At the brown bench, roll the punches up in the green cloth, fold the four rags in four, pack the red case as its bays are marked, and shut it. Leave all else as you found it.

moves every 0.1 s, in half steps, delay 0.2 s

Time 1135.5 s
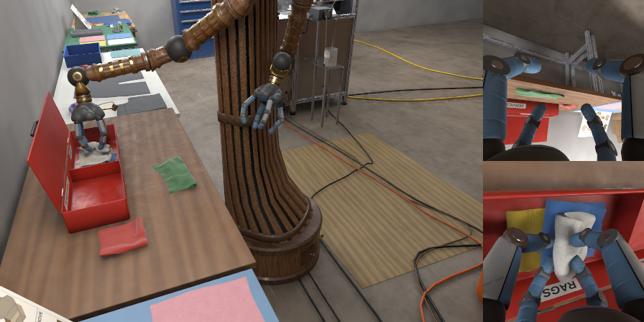C531 R342669577511595471457478412037t500472679i528500678m500528678r471500679e433585628 L512659595462581455591542498099t500560679i559500679m500441679r440500679e553630726

R502496505509500504500t500497500i504500500m500503500r497500500e502504494
R502496505509500504500t500494500i507500500m500507500r493500500e502504494
R501498503509500504500t500497500i504500500m500503500r497500500
R500496504509500504500t500493500i507500500m500507500r493500500
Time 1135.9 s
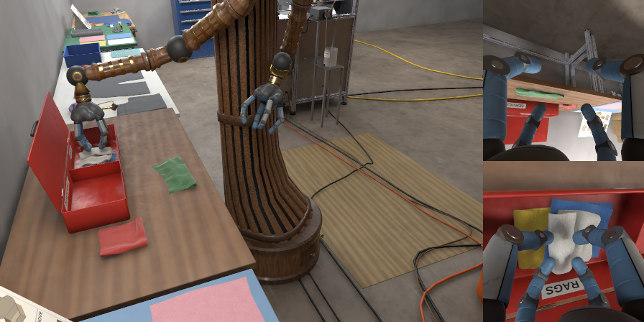C531 R341669579508597478457484411049t500465679i534500678m500534678r466500679e433585629 L512659595462581455591542498099t500560679i559500679m500441679r440500679e553629726

R502496505509500504500t500497500i503500500m500503500r497500500
R502496505509500504500t500494500i507500500m500507500r493500500
R500496504509500504500
hold
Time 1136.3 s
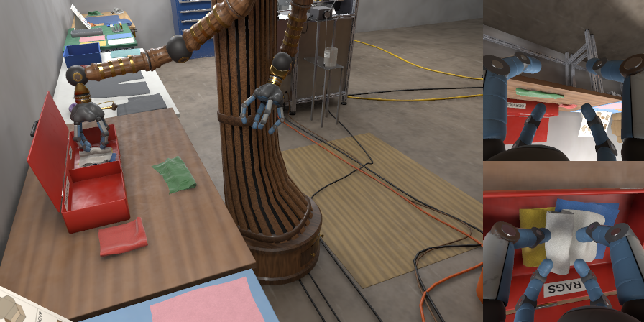C531 R341669580506599485457489410061t500459679i540500678m500540678r460500679e433585629 L512659595462581455591542498099t500560679i559500679m500441679r440500679e553629726

hold
R504498501
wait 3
R503474499501500503500
R503448499
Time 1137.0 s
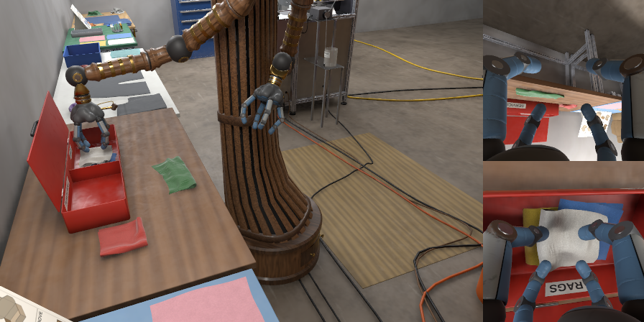C531 R341669580505599488458491410069t500456679i545500678m500545678r455500679e433585629 L512659595462581455591542498099t500560679i559500679m500441679r440500679e553629726

R504438501502500501500
R506440500503500499500
R515436493504500501500
R524432488506500502500
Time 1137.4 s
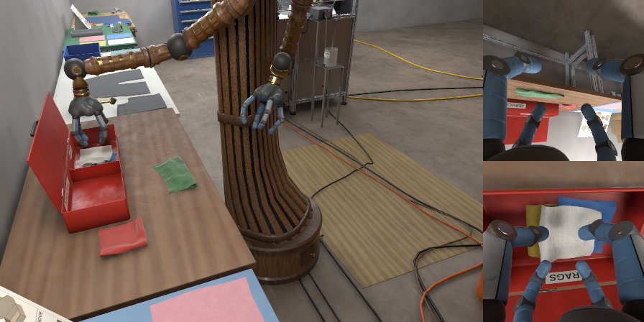C531 R341660580504599489458492410069t500456679i545500678m500545678r455500679e433583632 L512659595462581455591542498099t500560679i559500679m500441679r440500679e553629726

R530430488506500502500
R530434488506498500500
R520458492
hold
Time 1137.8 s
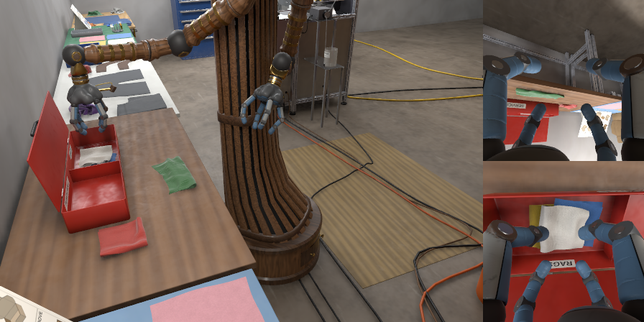C531 R345646578502600493458495410069t500456679i545500678m500545678r455500679e433581636 L512659595462581455591542498099t500560679i559500679m500441679r440500679e553629726

R503500499500500500500
hold
hold
R519496467e499510480
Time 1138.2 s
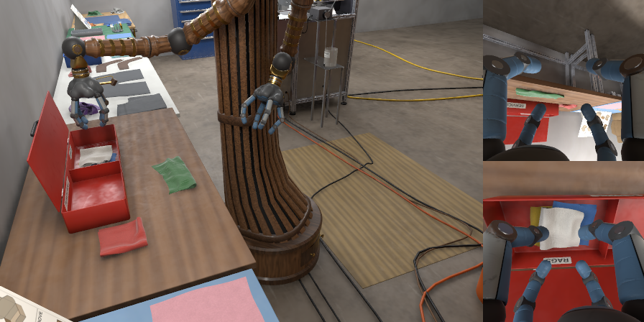C531 R347641577502600495458496409069t500456679i545500678m500545678r455500679e433580637 L512659595462581455591542498099t500560679i559500679m500441679r440500679e553629726

R533498433502500501500e497516467
R540502417
R539500418502500501500
R538500420502500501500
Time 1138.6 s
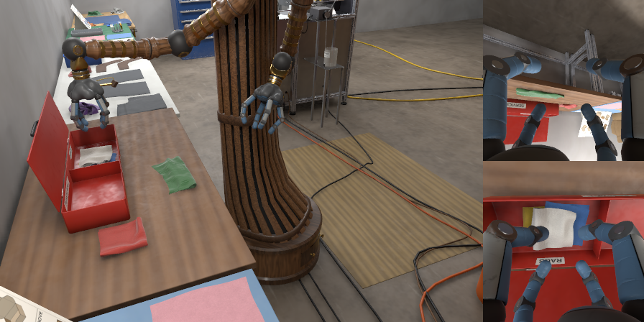C531 R350641570502600496458497409069t500456679i545500678m500545678r455500679e433582634 L512659595462581455591542498099t500560679i559500679m500441679r440500679e553629726

R538500420502500501500
R540500421502500501500
R540498421
R538500420502500501500
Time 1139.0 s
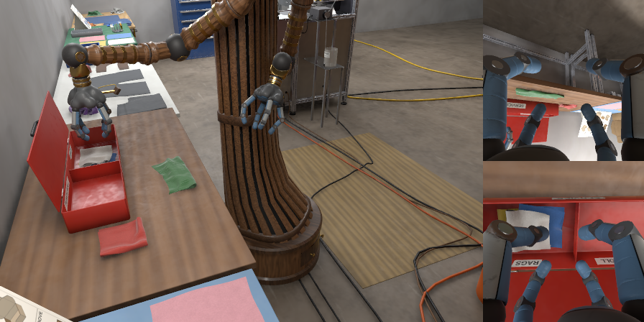C531 R358642552501600498458498409069t500456679i545500678m500545678r455500679e431584626 L512659595462581455591542498099t500560679i559500679m500441679r440500679e553629726

R538500420
R538498420502500501500e492508446
R536498428
R523498455
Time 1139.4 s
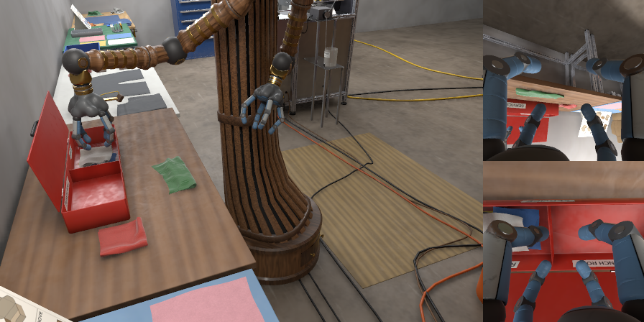C531 R366642534500600499458500409069t500456679i545500678m500545678r455500679e429584617 L512659595462581455591542498099t500560679i559500679m500441679r440500679e553629726

R509498486
hold
hold
hold
